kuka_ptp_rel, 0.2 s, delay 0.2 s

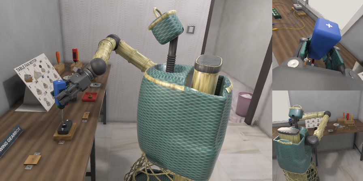R joints 114 9 94 125 54 49 75, 443 369 1025, 33 82 -46, 93 -37 0, 41. Torso joints 422. Base. Camera -164 948 1397, 36 -85 -38, -91 -41 6

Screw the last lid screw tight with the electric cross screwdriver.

PTP_REL {A1 -0.33, A2 -0.96, A3 -0.54, A4 -0.19, A5 -1.09, A6 0.49, A7 0.48}
GRIP(31.8)
